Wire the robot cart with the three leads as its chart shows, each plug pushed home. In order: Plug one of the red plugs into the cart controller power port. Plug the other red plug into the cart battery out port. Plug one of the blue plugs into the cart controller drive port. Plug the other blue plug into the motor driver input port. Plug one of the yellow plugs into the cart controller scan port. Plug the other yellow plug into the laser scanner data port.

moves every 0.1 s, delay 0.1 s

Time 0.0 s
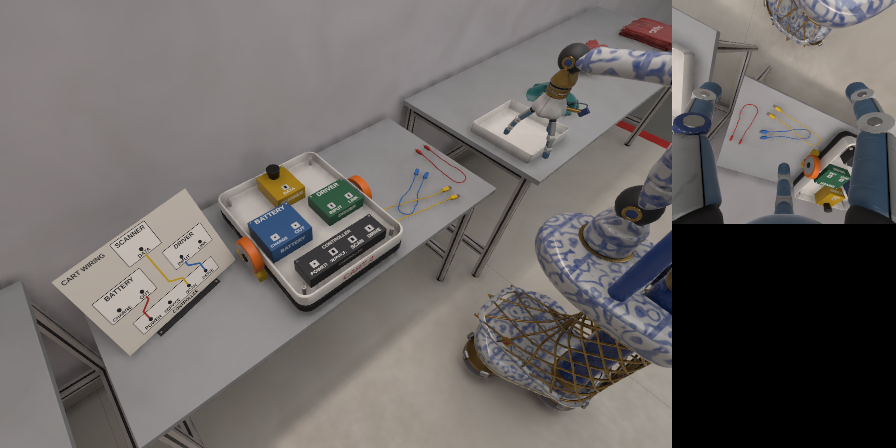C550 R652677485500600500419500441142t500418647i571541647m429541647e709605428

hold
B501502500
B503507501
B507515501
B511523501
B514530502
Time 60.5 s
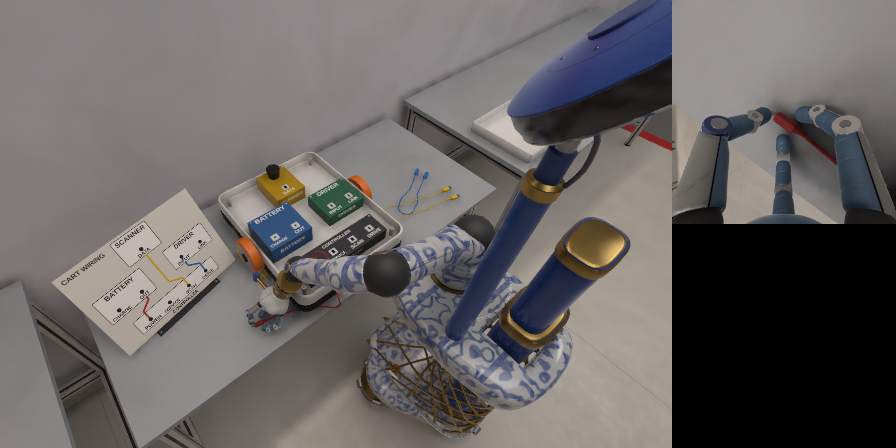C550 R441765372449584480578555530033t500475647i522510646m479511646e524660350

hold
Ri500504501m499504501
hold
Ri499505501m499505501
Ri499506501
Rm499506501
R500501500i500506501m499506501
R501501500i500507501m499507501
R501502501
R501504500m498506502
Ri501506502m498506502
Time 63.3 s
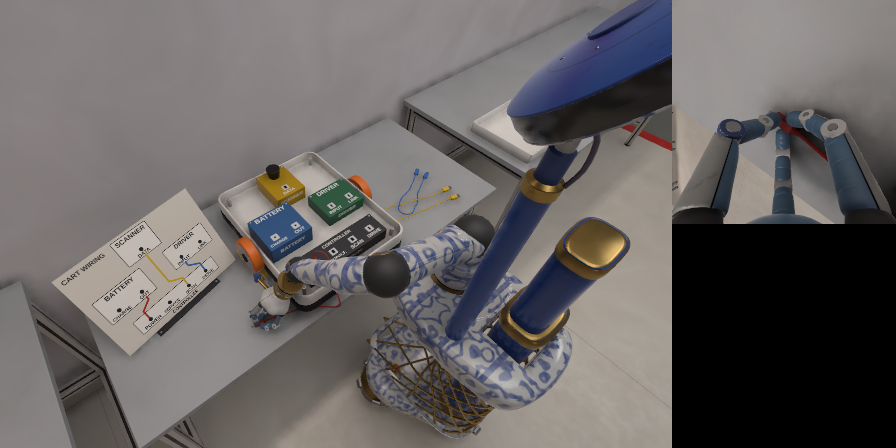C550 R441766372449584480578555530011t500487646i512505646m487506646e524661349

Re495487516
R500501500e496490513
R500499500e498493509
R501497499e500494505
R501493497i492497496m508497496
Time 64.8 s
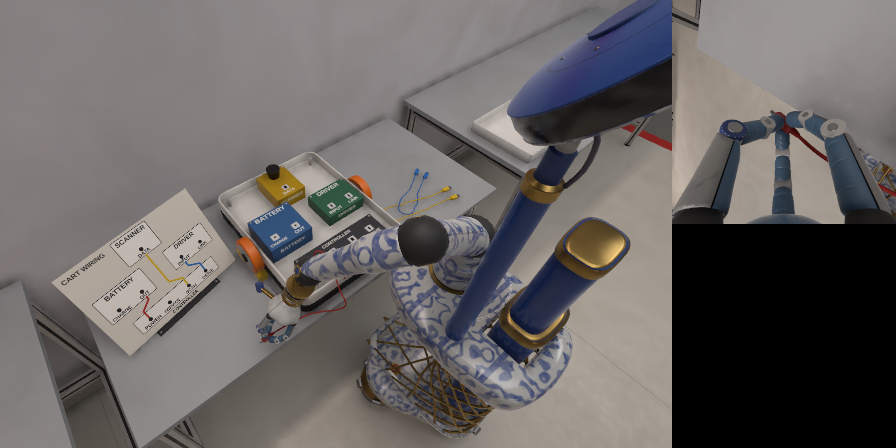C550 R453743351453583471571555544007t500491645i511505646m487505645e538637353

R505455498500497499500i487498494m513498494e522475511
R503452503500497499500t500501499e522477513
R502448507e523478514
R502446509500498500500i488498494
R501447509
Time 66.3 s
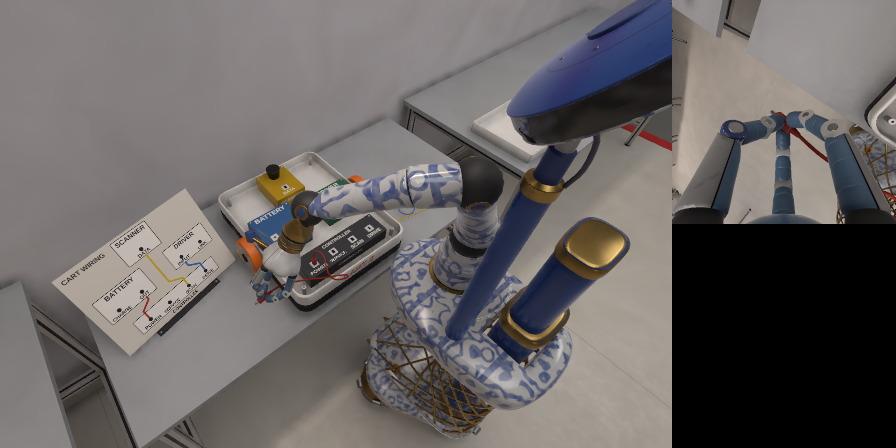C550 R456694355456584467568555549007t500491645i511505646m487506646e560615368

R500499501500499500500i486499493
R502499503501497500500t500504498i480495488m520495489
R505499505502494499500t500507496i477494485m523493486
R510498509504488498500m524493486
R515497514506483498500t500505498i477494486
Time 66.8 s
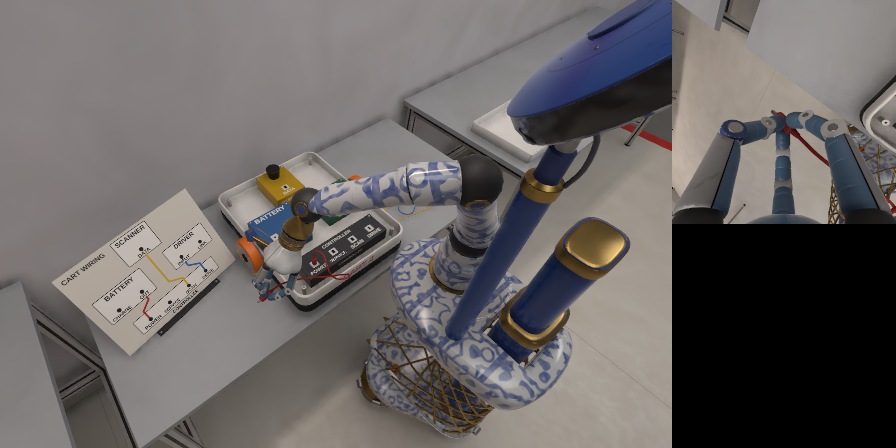C550 R458693357459585466564553555006t500493644i511505645m488506645e560614369

R520497518508477497500m523494487
R524496521509473496500t500503499i478495487m523495487
R525495523510470496500
R527496524510469495500t500502499m523495486e498497513
R527496523510469495500i477495486
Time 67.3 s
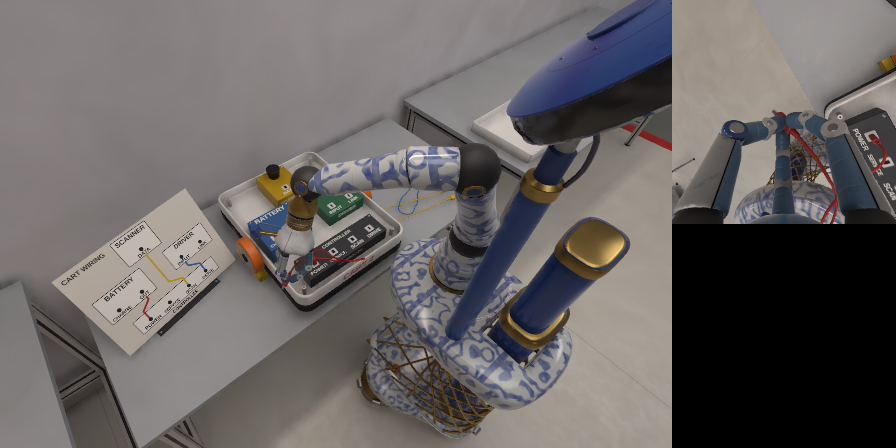C550 R470691367479592466533539586005t500494644i511505645m488506645e560612375

R526495524511469496500m524495486
R527496524511468496500
R527496525512467497500t500501499
R525496525512468501500t500501500
R522497525511470504500e522490521
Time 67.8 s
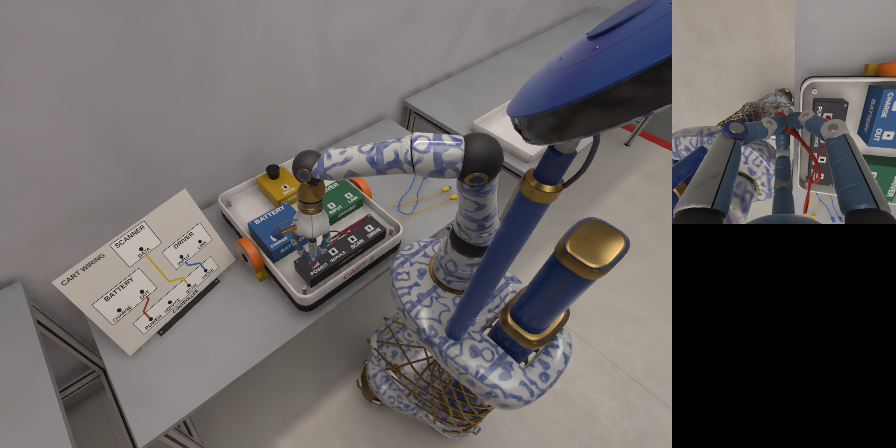C550 R484690381499598480480519596005t500493643i510505645m488506645e562610380

R519497525510472508500
R515498526510472511500t500501500
R515498526510472514500
R514498526510473515500m525496485
R514498527509473515500e540502555
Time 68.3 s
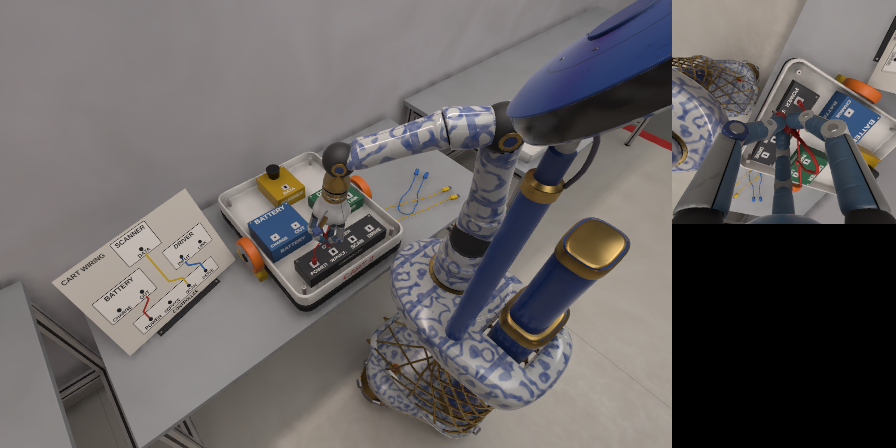C550 R493689395485599495434494574005t500493644i510505645m488505645e578605397

R513499526509472514500
R514499526509473515500
R514499526509473515500i476496486
R514498527509473515500
R513499527509473514500
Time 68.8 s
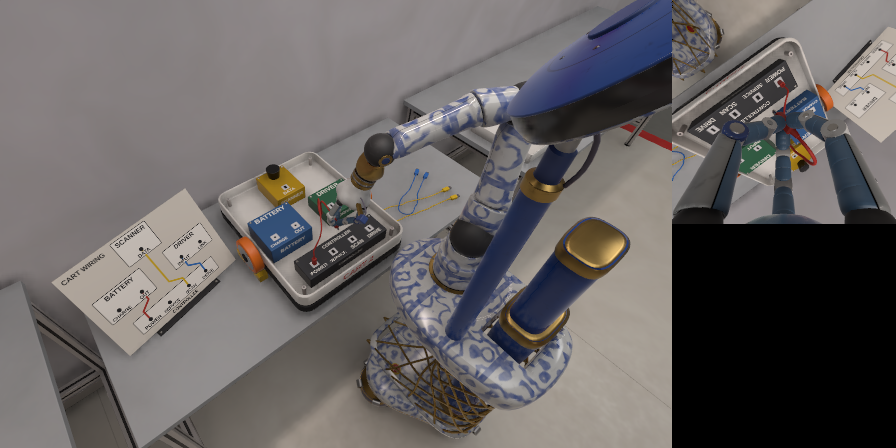C550 R500688409460591496412463530005t500493644i510505645m488506645e600610425

R511500527508473514500
R507501527507474513500
R499503528506476510500
R489506528505477508500
R478510529503478505500
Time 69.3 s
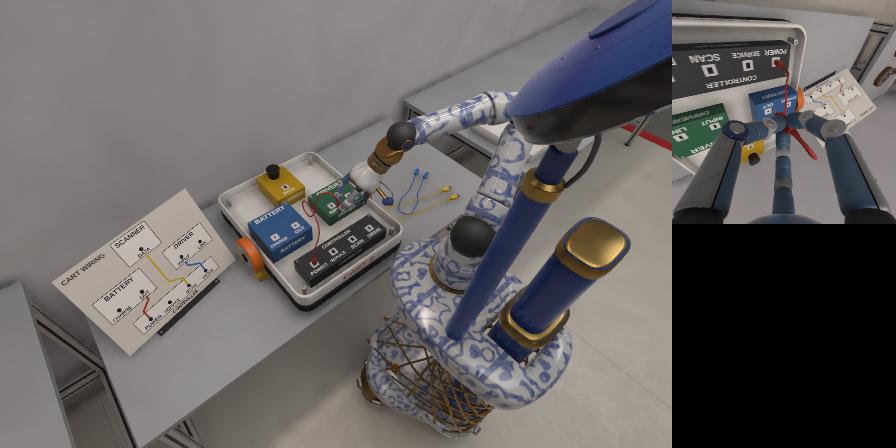C550 R502688424443581484421441483005t500493644i510506645m488506645e617629449

R469514529502480503500
R462517529501481501500
R459519528501482500500
R461522524501486500500
R464523519501490500500
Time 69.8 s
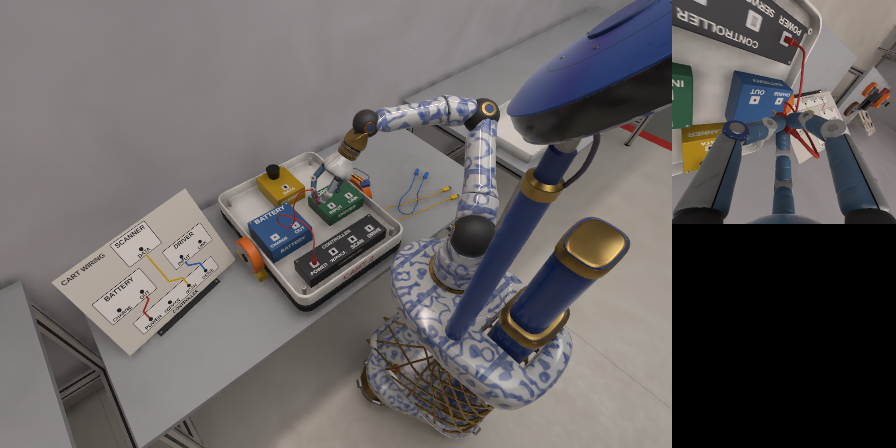C550 R484697438450579465435439455005t500493644i510506645m488506645e599648470

R468525513500495500500
R471527509500498501500
R476528505501500501500e477516505
R482527503
R487523502
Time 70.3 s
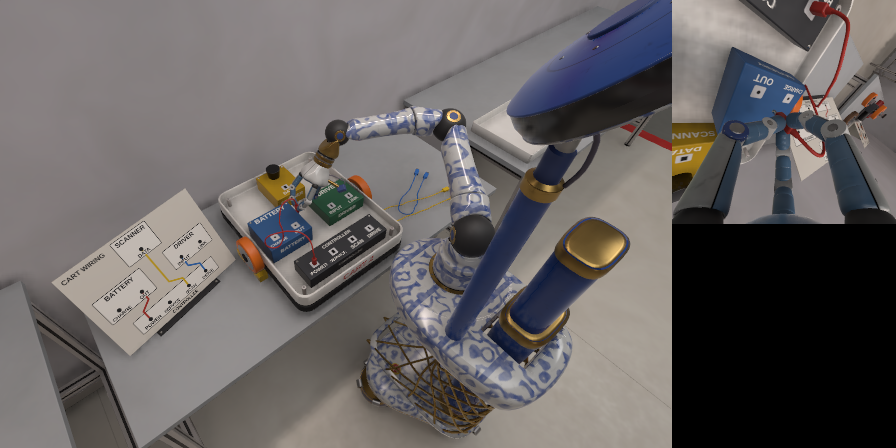C550 R469712443453579460439439450005t500493644i510506645m488506645e580660476

R492517501
R496511501
R499507501
R500503500
hold
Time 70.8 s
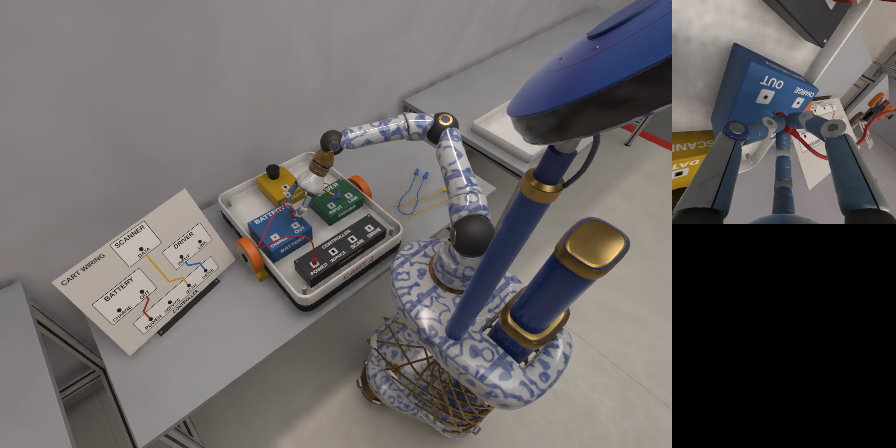C550 R466720444453579461439439450005t500493644i510506645m488506645e576663477

hold
R501500500
hold
hold
hold
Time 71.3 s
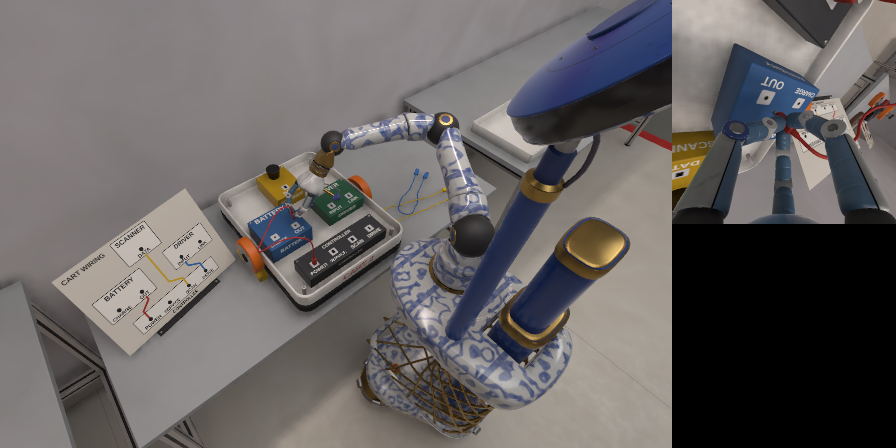C550 R466720444452579461439439450005t500493644i510506645m488506645e577663477

hold
hold
hold
hold
hold
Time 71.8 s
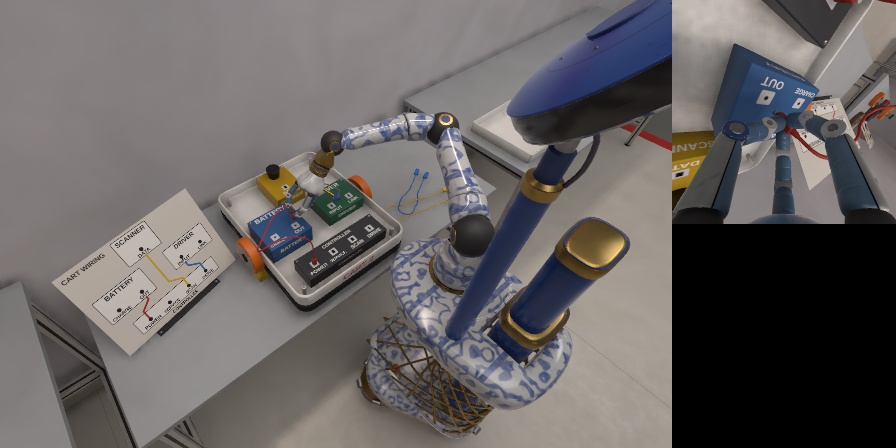C550 R466720444452579461439439450005t500493644i510506645m488506645e577663477

hold
R501501501498500501500
R502504501497499503500
R503508501495499506500
R504511501493499507500
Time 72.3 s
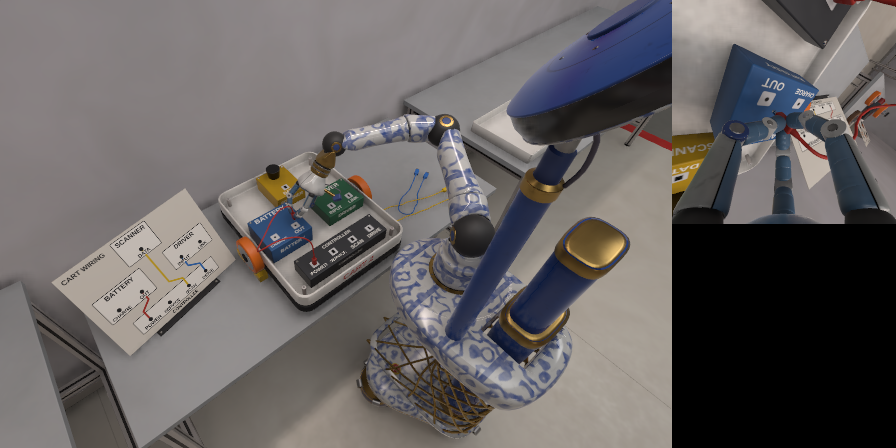C550 R466721444450576459441435452005t500493644i510506645m488506645e578665478

R503511501494500505500
R502509501496500503500
R501506500498500502500
R501504500
R499504499t499500500
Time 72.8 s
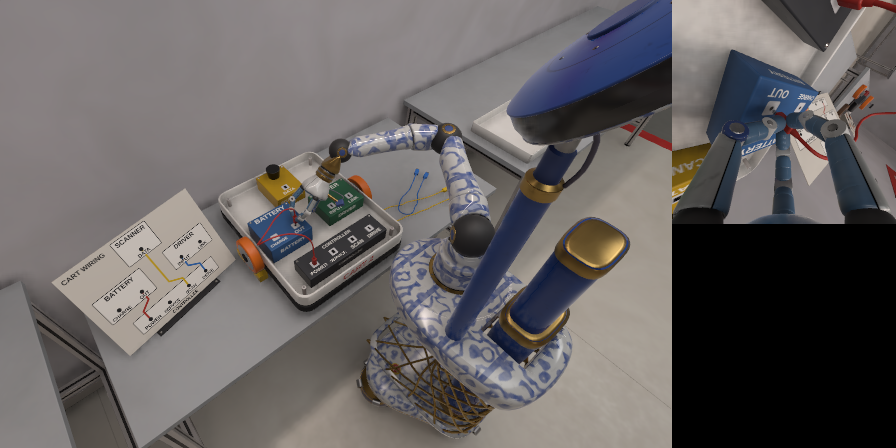C550 R467726444445569453446428457005t500493644i510506645m488506645e583675481

R498504499
R498504500
R500503500
R500503500
R500503500
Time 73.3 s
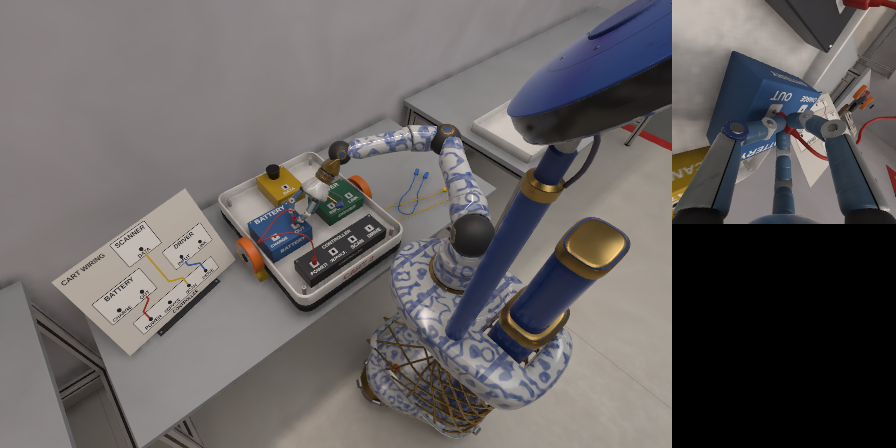C550 R467727444445569453446428457005t500493644i510506645m488506645e582676481

hold
R500502500
hold
hold
R500503500
R500504500
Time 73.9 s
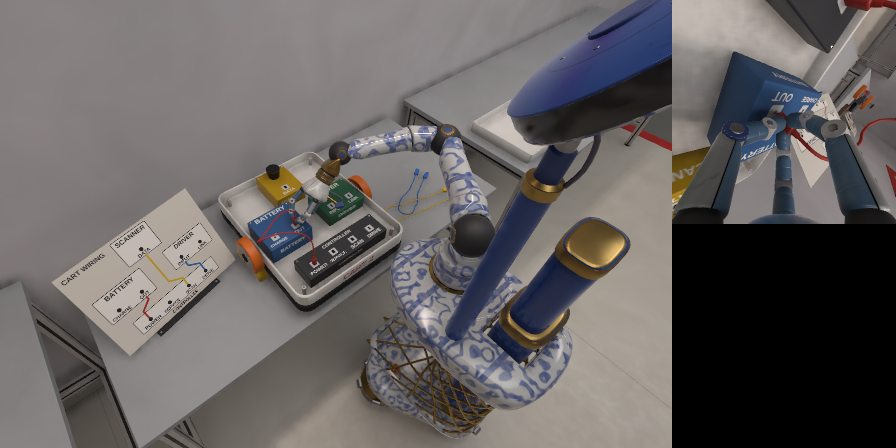C550 R467728444445569453446428457005t500494644i510506645m488506645e582676481

R500504500
Ri482495490m519495489
R500501499i493498497m507498497
R500500499i500499500m499500500
Rt500498500i501500500e498502500
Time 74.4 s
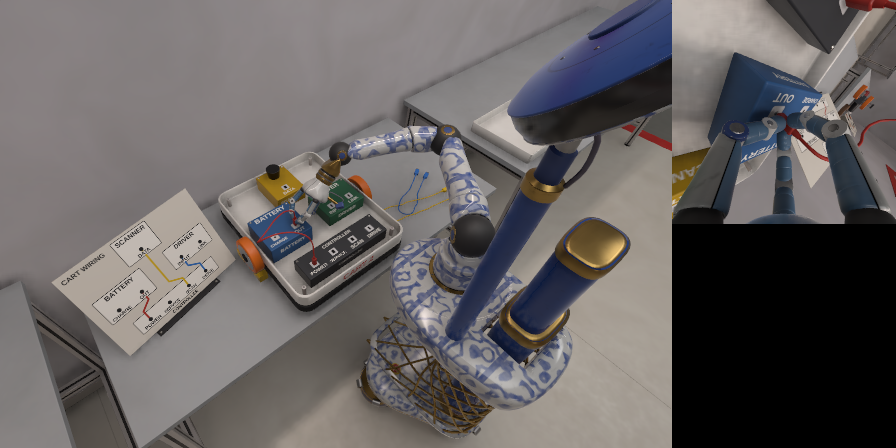C550 R467728444445569453446427457006t500494644i511507645m487507646e583676481

R500499500t500499500i499500500
Rt500499500i500500499
Rt500496500i502502499m498502499
Ri503503499m497502499
Rm497503500
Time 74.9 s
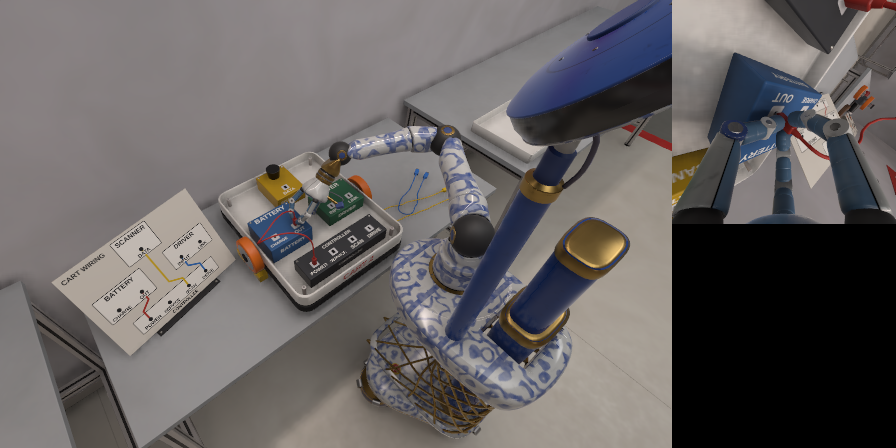C550 R467728444445569453446428457010t500492644i513507646m485507646e583677481

Rt500496501m499501501
Rt500495502i501500501m501500501
Rt500494502
hold
Rt500497501m500500501
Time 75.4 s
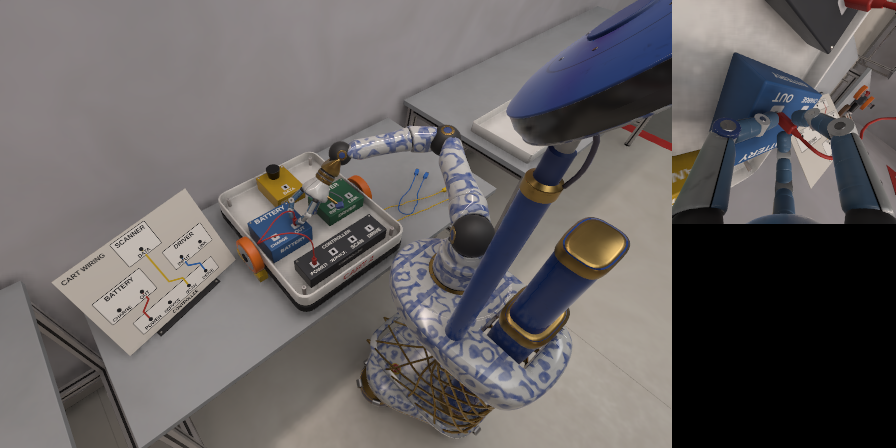C550 R467728444445569453446428457019t500484646i516509646m484509646e583677481

hold
hold
R499498499502500498500i501500501
R499496499504500495500
R498494499506500492500t500499500
R498492499509500490500
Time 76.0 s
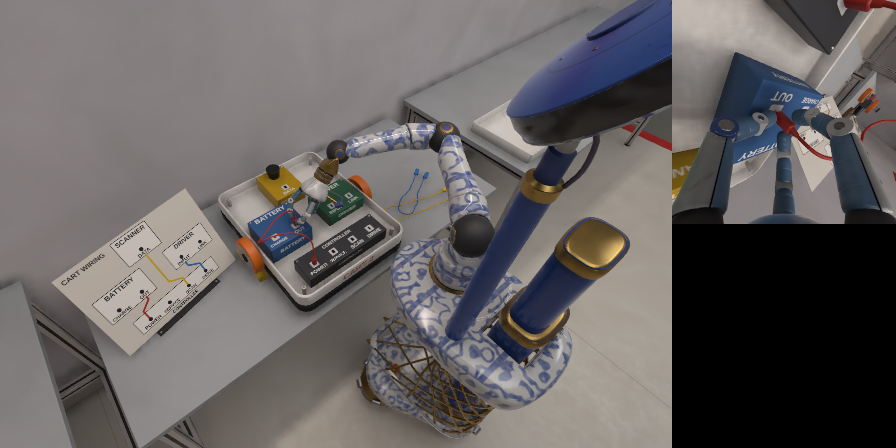C550 R467727444449574456442432454022t500482646i517509647m484509647e581673480

R498491498510500488500
R498491498510500488500t500502500i497499499m503498499
R498492499509500490500t500504500i495498499m505497499
R498494498506500493500t500504500i495498500m505497500
R499497499503500497500t500505500i496498500m504498500
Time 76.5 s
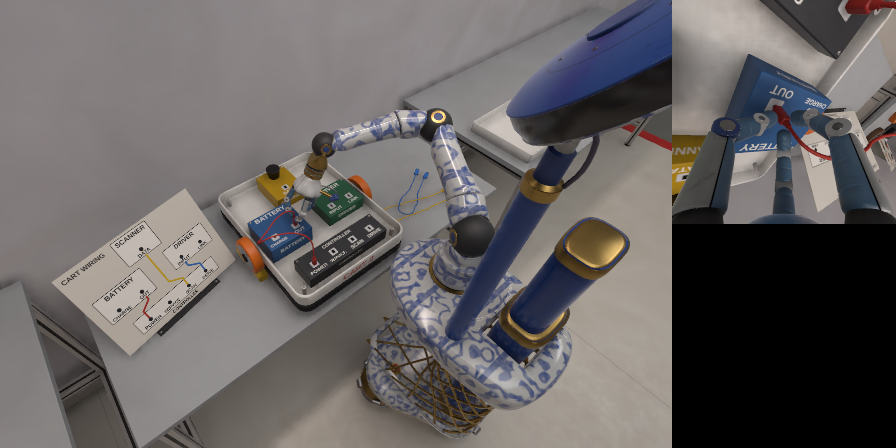C550 R466723443464588469432453444016t500483646i514508646m487507646e570658474

Rt500504500i496498500m504498500
Rt500504500i496497500
R499500500t500501500i497498499m503498499
Rt500507496i490494494m510494494
R499501500t500514493i481490488m519489488
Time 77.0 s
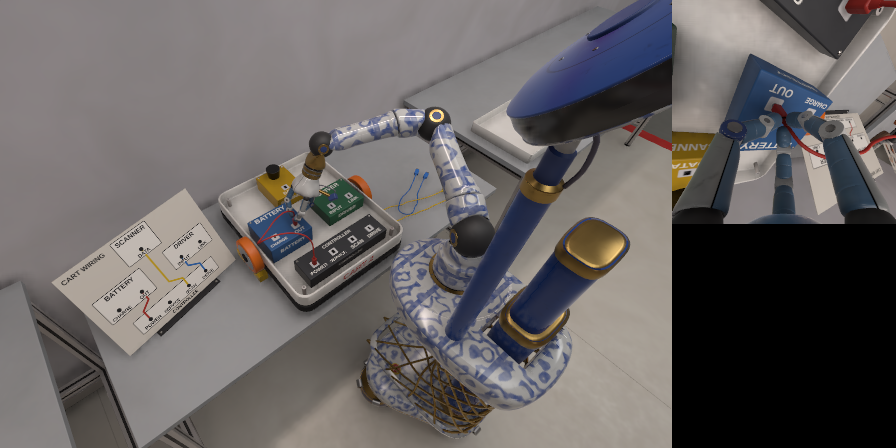C550 R466723443466589470431454444006t500489646i510505647m490505647e568656472

Rt500518490i477487483m524487483
R500501501t500514492i477489484
R499503501e499505502
R499505500
R500507499m522491485
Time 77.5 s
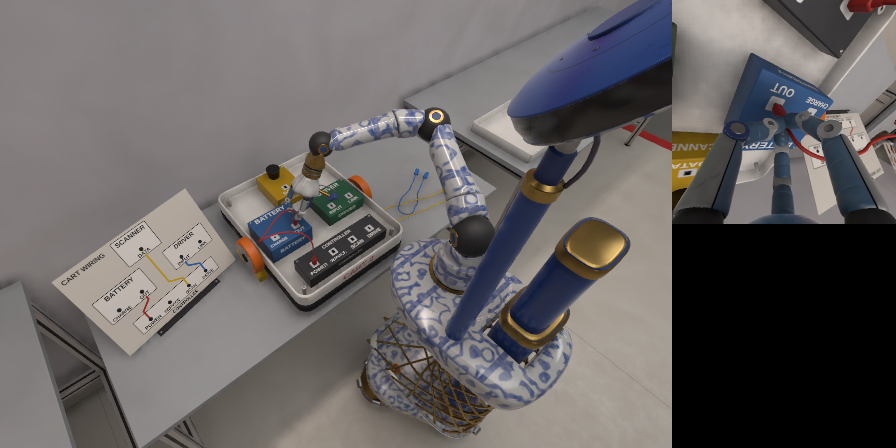C550 R466723444465589470431454444000t500495644i508502645m492501645e568657473

R500509499t500508495i483493489m518493489
R500510500t500504498i488496494m513495493
R500509500t500500501i493499497m508498497
Rt500499501i494499498m507499497
Rm507498497
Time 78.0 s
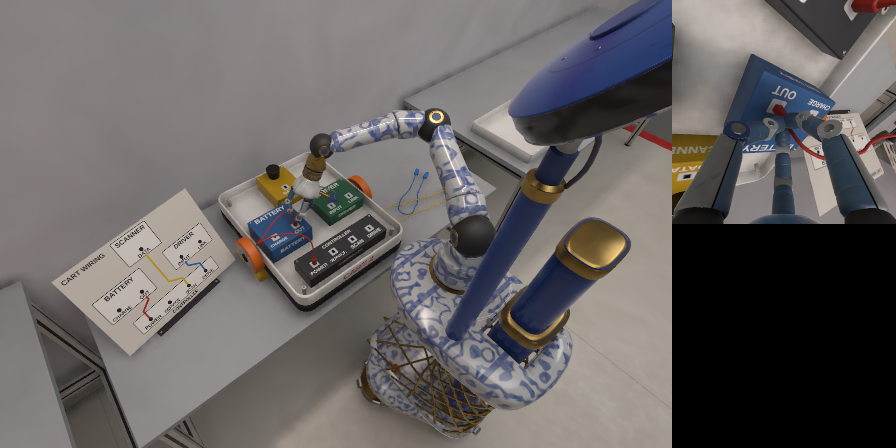C550 R466725444465589470431454444000t500494644i509503645m492503646e568658473

hold
hold
R498503499
R498500499
R499497499
